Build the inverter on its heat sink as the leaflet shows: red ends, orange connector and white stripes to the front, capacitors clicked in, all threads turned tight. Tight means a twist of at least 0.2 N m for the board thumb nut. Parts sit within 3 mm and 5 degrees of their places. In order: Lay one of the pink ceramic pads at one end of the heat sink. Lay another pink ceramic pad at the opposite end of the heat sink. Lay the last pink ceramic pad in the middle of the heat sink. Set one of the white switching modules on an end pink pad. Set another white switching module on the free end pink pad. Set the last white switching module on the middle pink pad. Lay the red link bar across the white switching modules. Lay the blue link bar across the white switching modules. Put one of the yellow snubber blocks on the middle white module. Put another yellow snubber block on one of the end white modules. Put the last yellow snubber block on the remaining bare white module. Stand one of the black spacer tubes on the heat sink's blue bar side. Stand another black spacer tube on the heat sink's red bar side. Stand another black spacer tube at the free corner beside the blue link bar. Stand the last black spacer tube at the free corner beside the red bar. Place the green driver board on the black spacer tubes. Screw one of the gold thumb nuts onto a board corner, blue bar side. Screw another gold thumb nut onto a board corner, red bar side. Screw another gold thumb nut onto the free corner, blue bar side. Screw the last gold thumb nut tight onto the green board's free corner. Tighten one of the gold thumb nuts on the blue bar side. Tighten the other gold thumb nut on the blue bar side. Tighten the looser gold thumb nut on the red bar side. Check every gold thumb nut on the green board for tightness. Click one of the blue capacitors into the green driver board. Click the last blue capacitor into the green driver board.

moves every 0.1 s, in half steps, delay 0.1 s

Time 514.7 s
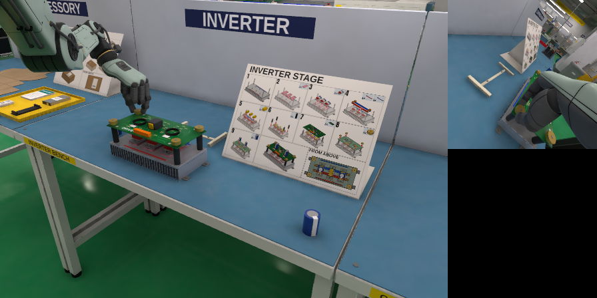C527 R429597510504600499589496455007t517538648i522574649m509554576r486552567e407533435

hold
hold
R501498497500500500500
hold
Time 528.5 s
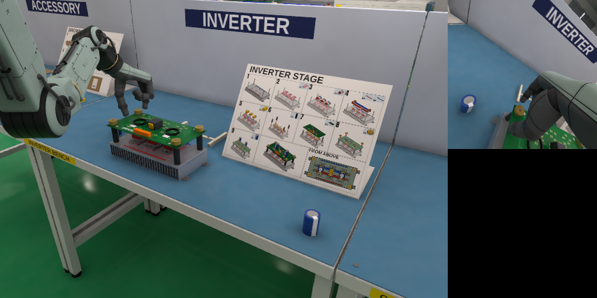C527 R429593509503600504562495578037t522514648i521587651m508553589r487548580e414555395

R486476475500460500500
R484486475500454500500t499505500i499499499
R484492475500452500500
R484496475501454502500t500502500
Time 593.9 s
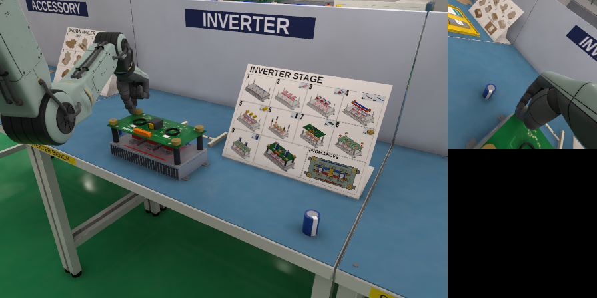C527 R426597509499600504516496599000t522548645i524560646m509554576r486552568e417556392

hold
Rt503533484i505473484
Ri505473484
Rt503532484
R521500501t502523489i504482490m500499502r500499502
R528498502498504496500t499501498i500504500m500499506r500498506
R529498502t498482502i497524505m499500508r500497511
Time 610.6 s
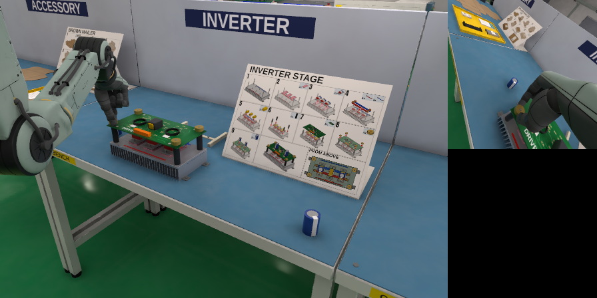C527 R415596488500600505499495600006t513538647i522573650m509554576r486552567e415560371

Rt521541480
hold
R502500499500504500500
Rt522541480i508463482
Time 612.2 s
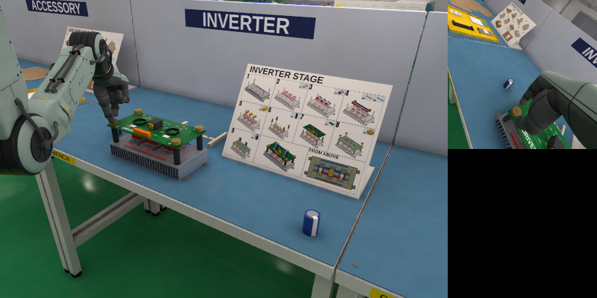C527 R416591488500600505504495600019t517529648i520583650m509553581r487549572e415560372

Ri500499500m500500503r500500505
R500500500m500500503
Rm500500503r500500502
Rt501496501i500506502m500499508
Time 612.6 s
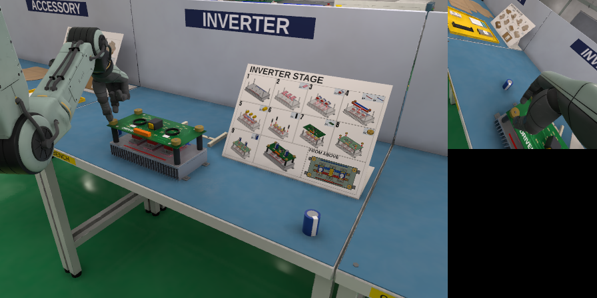C527 R416591488500600505504495600020t519529649i520583650m508552586r487549579e415560372

Rt500483502i500517502m499505528
Rt500469501i507532501m497533552
Rt501465498i507530499m498565552
Rt501475496i507522496m500562530
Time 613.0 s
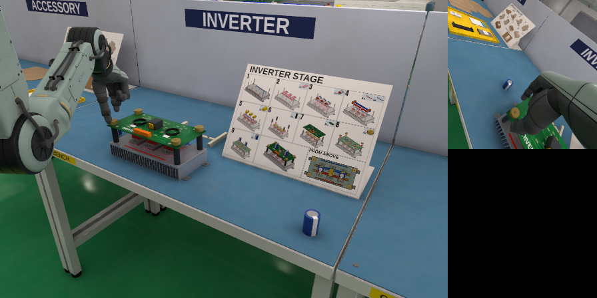C527 R416591488500600505504495600067t519505651i524611652m505570633r487549579e415560372

Ri505510497m503537506
Rm503516499
hold
Rt500506501i501502499m501498500
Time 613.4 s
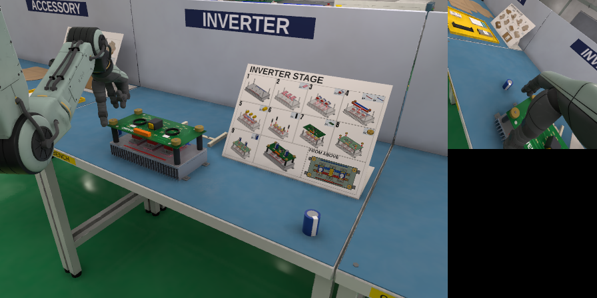C527 R416591488500600505504495600115t520487647i530621650m508624650r487549579e415560372

R494494516499490498500t500510501i501498499m500491500
R487488537497478499500t500512501i501495499m500489500
R481488562498464501500t500511500i500492499m500489500
R478492579498452501500t500510500i500491499m500490500
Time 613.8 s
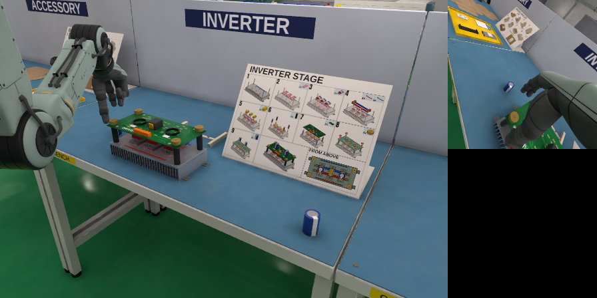C527 R413589493500600504492496600097t520499649i531616650m508615650r487549579e415559382

R473498588497448499500t500510500i500491500m500490500
R471502589497446499500t500510500i500491500m500490500
R473510583498450501500t500511500i500490500m500489500
R476520576498454501500t500511500i500489500m500489500
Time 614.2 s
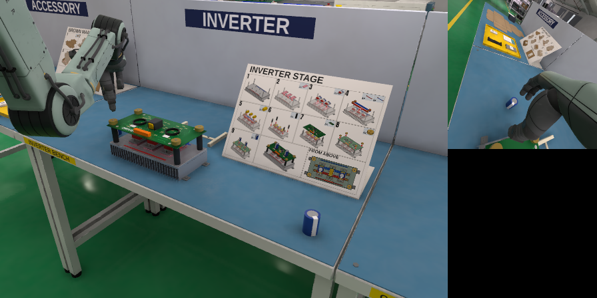C527 R408589512500600501454499589072t520512649i531604650m508601650r487549579e418551406

R480536560500462500500t500503500i500490500m500495500
R486552544500472500500t500502500i500495500m500496500
R491560528500482500500t500498500i500501500m500499500
R495558513503492501500t500511499i500496500m500494499r500500499
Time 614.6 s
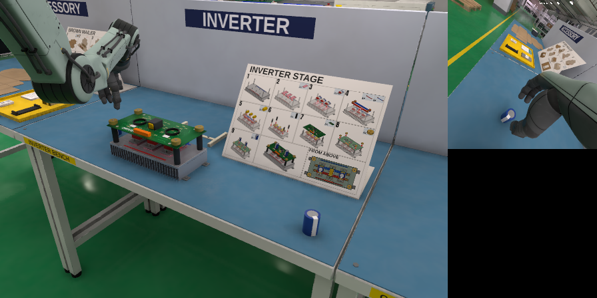C527 R404598524500600499432501574056t520518649i531593650m508593650r487549579e420544421

R497544504503498501500t500501500i500498500m500499500r500500501
R500520500t500503500i500498500m500498500r500500501
Rt500497501m500502501
Rt500499500
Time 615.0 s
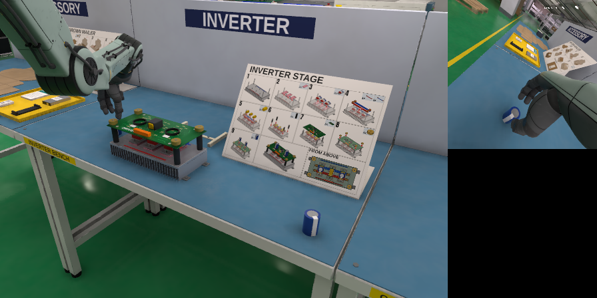C527 R403606525500600500431500572050t520522648i531591650m508590649r487549580e420543422

Rm500500501
R500516500t500504500i500496500m500496500
R500540500500498500500t500505500i500495500m500494500
R502548499i500495500m500494499
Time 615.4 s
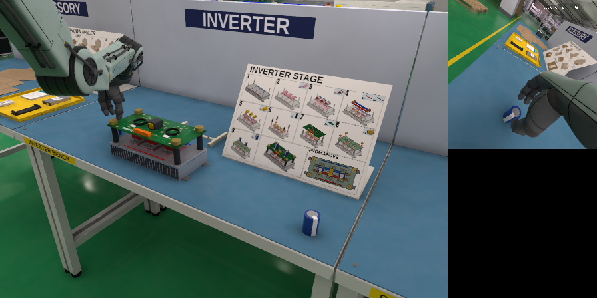C527 R403610525500600500430500572045t520524649i531588650m508588650r487549580e420543422

R502542499t500504500i500495500m500494500
R499528498t500504500i500495500m500495500
R499512498t500504500i500495500m500495500
Rt500504500i500495500m500495500
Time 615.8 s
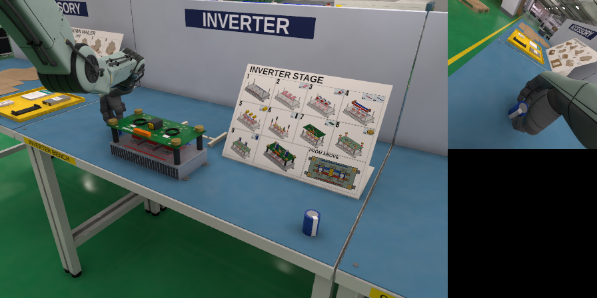C527 R403616525500600500430500572034t520529649i531582650m508581650r487549580e420542423

Rt500504500i500495500m500495500
Rt499501500i500495500m500499500
Ri500499500m500499500
Rt501518496i499493498m499491497r500500498
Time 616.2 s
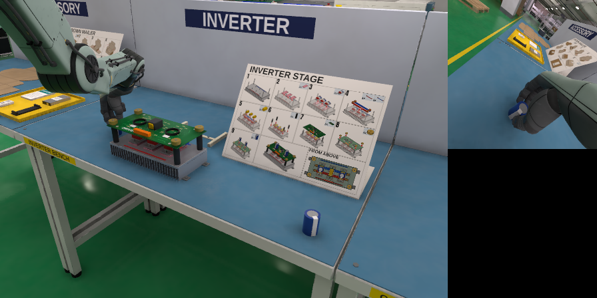C527 R403616525500600500430500572030t519529649i531578650m508579650r487549580e420542423

Rt504534489i498486495m499484493r500500496
Rt505543483i497481493m499480490
Rt505541483i497481493m499480490r500500496
Rt505541483i497479493m499478491r500500497
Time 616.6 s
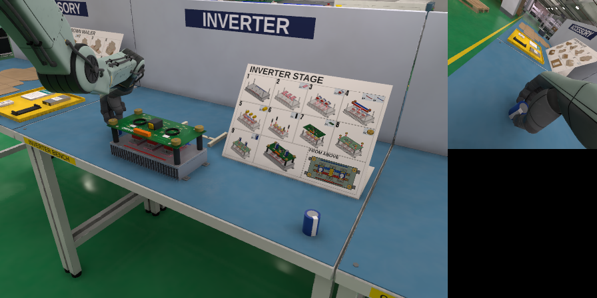C527 R403616525500600500430500572025t520533648i530577650m508577650r487549576e420542423

R500482500r500500497
R500454500m499478490r500501497
R505424496500504500500
R508402489500506500500i497479492r500501497
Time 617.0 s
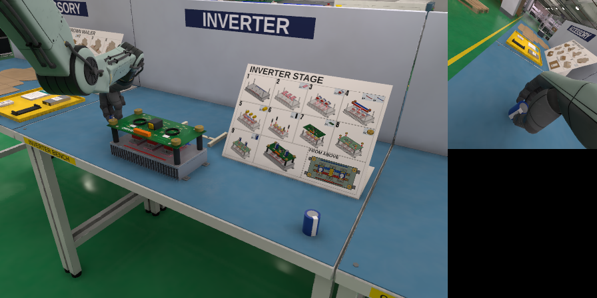C527 R404607525500600500431500572025t520533648i531577650m507577650r487549572e420544421

R516398482500512500500
R525406473498520501500r500501497
R535420461497530499500
R547438449497540499500
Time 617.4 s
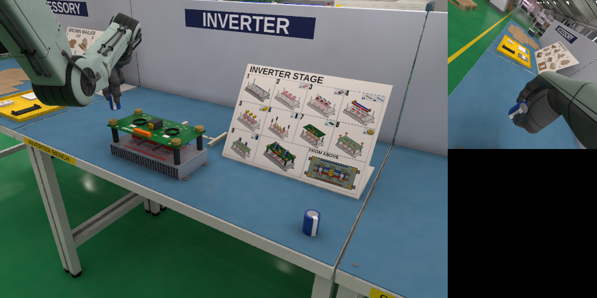C527 R409586519500600501443500582025t520533648i530577650m507577650r486551568e420548413

R558458435498548501500r500501499
R570478423498558501500
R576494413497564499500
R575508416499562498500
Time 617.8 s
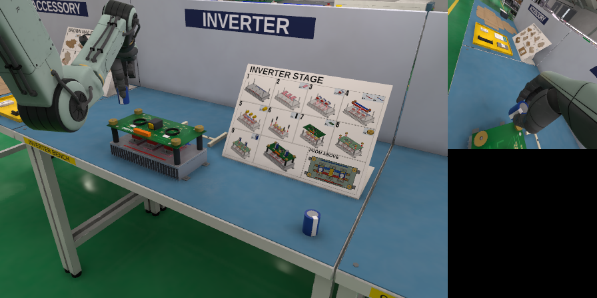C527 R424580503500600500482500598025t520533648i530577650m507577650r486552567e420555395

R565518427499556498500
R549530448497540499500
R528534469497522499500
R512522488499510498500
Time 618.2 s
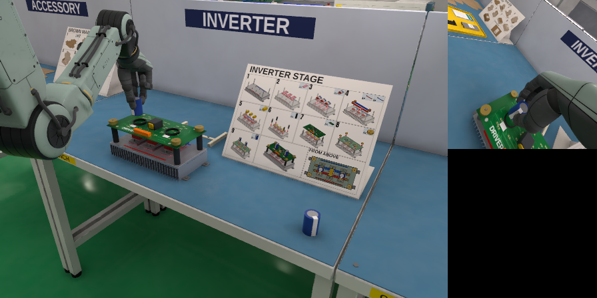C527 R434586491500600500512500599025t520533648i530577650m507577650r486552567e418559381

R503508496
hold
hold
hold
R502500499501498502500
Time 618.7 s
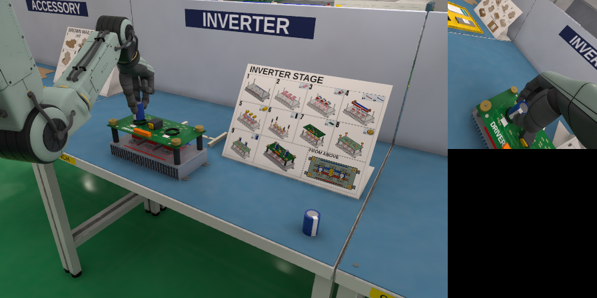C527 R435587490500600500514500599025t520533648i530577650m507577650r486552567e417559380

R501500497
R501504497501498502500
R499508498
R500510500t504540483
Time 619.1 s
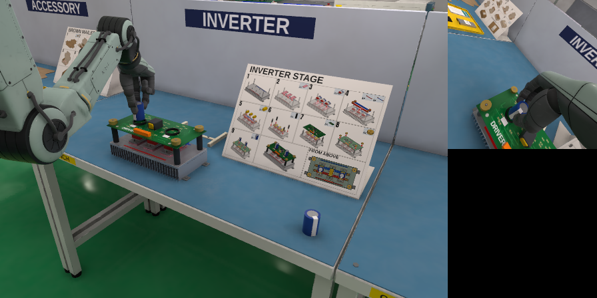C527 R435587490499600501512499599025t520533648i530577650m507577650r486552567e417559380

R500512500
R500512500
R500510500
hold
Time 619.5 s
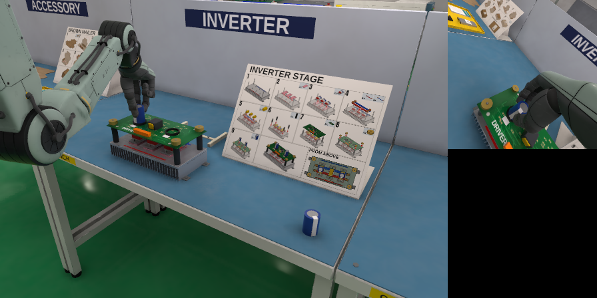C527 R435590490499600501512499599025t520533648i530577650m507577650r486552567e417559379

hold
R499506498t504542482i497478491m500477489
R499510498500498500500
R499514498t504543481i497477491
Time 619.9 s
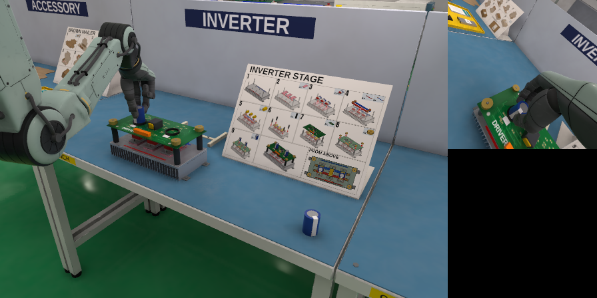C527 R435590490499600501512499599025t520533648i530577650m508577650r486552567e417559379

R500518500
R500524500
R499528498
R499532498t505545481i497478492
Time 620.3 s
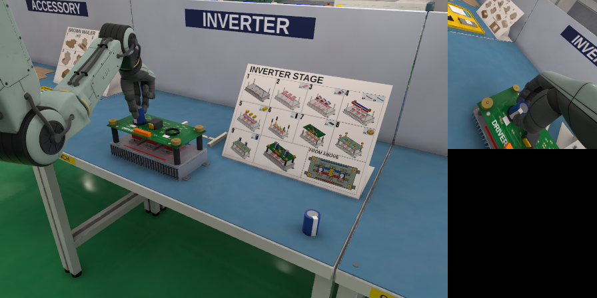C527 R435591490499600502511498599025t519533648i531576649m509577650r486552567e417559379

R499534498
hold
R499532498
R499524498
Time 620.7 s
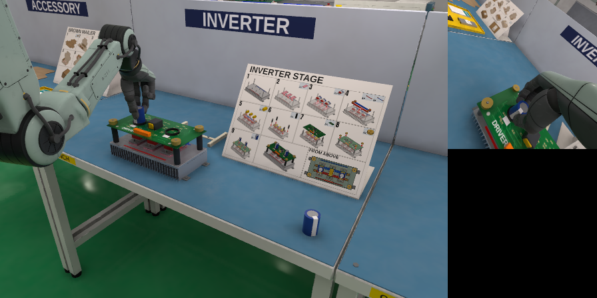C527 R435591490499600502512498599025t520533648i531576649m509577649r486552567e417559379

R499516498
R499504498
R499496498
R499494498
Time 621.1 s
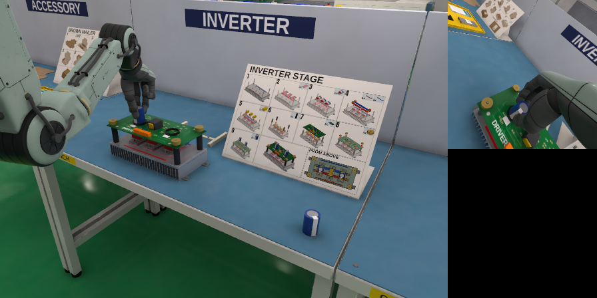C527 R435591490499600501512499599025t520533648i532576649m509577650r486552567e417559379

hold
hold
R499498498
hold
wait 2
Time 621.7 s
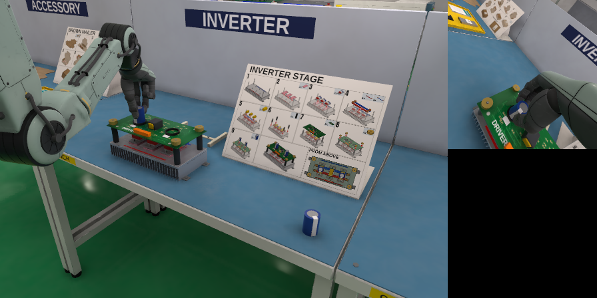C527 R435590490499600501512499599025t520533648i532576650m509577650r486552567e417559379

R500498500500500500500
hold
hold
hold
R500500500
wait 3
R499496498t504537486i497483494m498481492
Rt501515496i499493498m499493497
R499496498t500499500i499500500m501500500
Ri500501500m501500500
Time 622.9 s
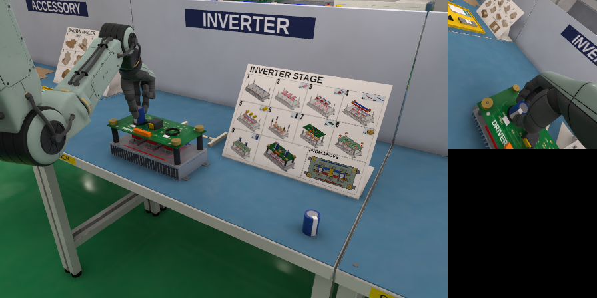C527 R435590490499600501512499599027t520532648i532578650m508578650r486552567e417559379

R499496498m501500500
Rt500500499i500500499m500500499
R499496498t500498500i500502500m500501499
R501470497t500494500i500506500m499505499r500499503
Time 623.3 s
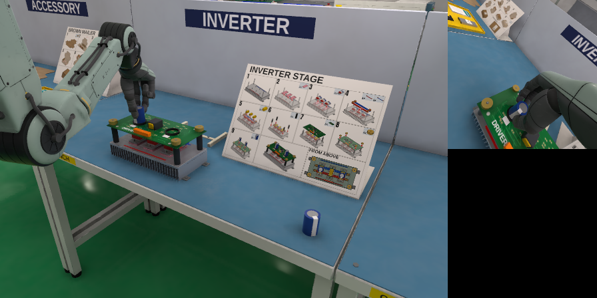C527 R435590490499600501512499599031t520530648i532580650m509581650r486552567e417559379

R508444494500498500500t500492500i499510500m499509499r500498507
R539452475500490500500t500492500i499511500m499511499r500497508
R573478454498480501500i499507500m500507500r500498507
R589498445498476501500i500502500r500499505
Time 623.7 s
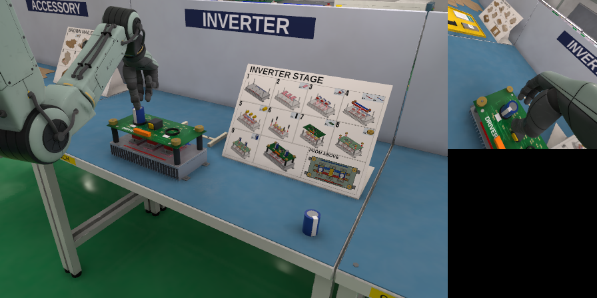C527 R443581484499600501504499600051t520521648i531592650m508592649r487548576e420559380

R587508446500478500500
R570512456499482498500m500499500r500500502
R552508469497486499500
R527504483
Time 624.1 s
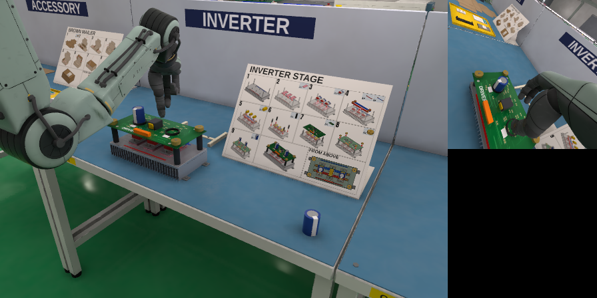C527 R459582474499600501489499599052t520520648i531592650m508592649r487548579e423559379

hold
R500502500
hold
hold
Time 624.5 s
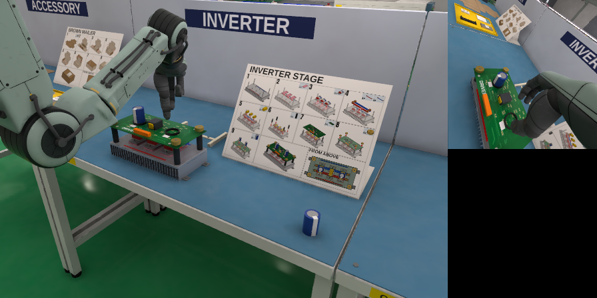C527 R460583474499600500489500599052t520520648i531592650m508591649r487548580e423559379

B500500492
B500500478
R502500499 B500500464
B500500455
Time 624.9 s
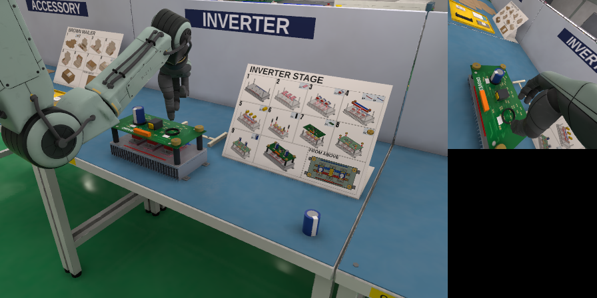C527 R467583470499600500495500600052t520520648i531592650m508591649r487548580e425559378

R504500498 B500500451
B500500454
B500500464
B500500478
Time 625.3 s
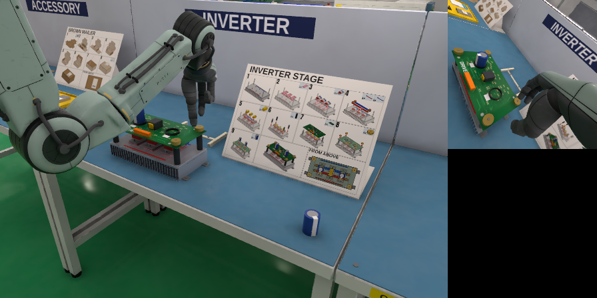C527 R484583460499600501508500600052t520520648i531592650m508591649r487548580e429559374

R497500502
hold
hold
hold
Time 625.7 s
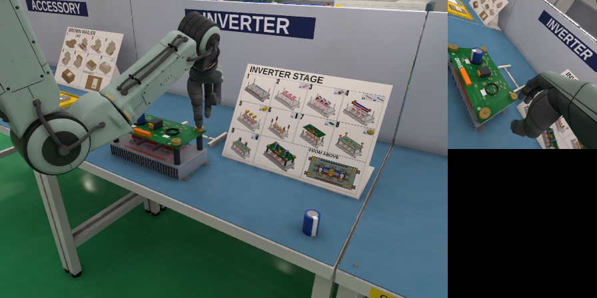C527 R485583459499600500510500600052t520520648i531592650m508591649r487548580e429559374

hold
R518506481500494500500
R538512464500488500500
R557518446500484500500
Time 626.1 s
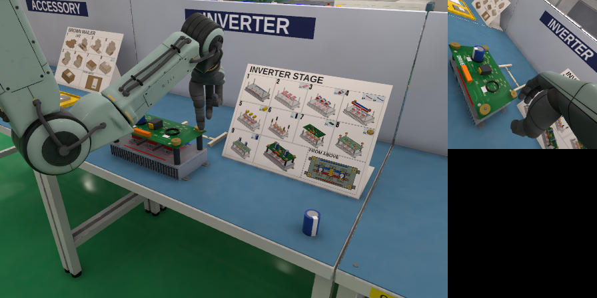C527 R489584455499600501505500600052t520520648i531592650m508591649r487548580e431558374

R571522431500478500500
R580524424500476500500
R582526420499476498500
R582526420499474498500
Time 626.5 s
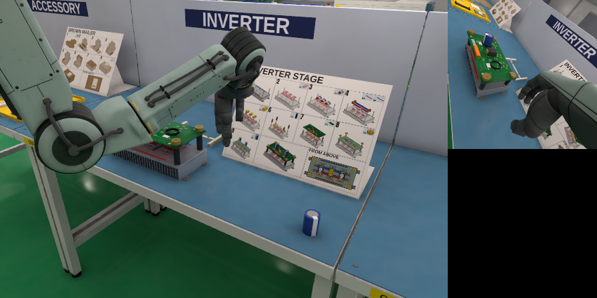C527 R506590439499600501487499599052t520520648i531592650m508591649r487548580e440557374

R581524421497474500500
R583524421497474500500
R583526421499474498500
R582526420499474498500
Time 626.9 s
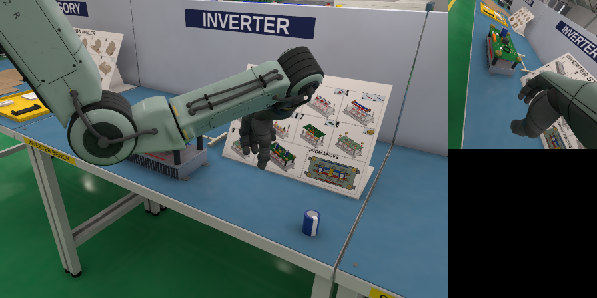C527 R524595421499600501467499595052t520520648i531592650m508591649r487548580e457552373

R581526421497476500500
R576524427497478500500
R568520434499478498500
R558518444499482498500
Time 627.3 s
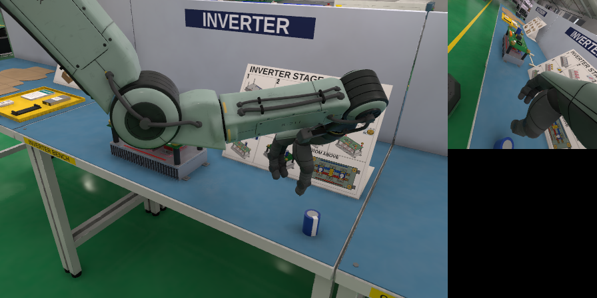C527 R541601405499600501451499587052t520520648i531592650m508591649r487548580e475542370

R548518454498486497500
R533518467498490497500
R521518481499494498500
R510512493
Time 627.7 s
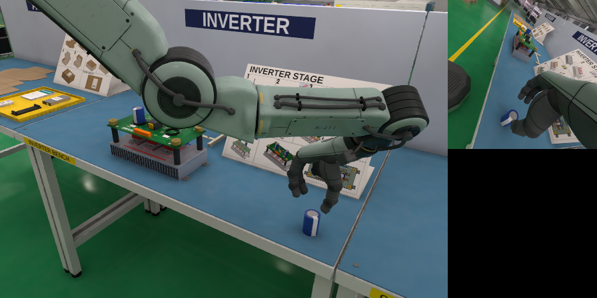C527 R549605397499600501444499583052t520520648i531592650m508591649r487548580e486533368

R502504499
hold
hold
R500524500500494500500t500503500i500497500m500497500
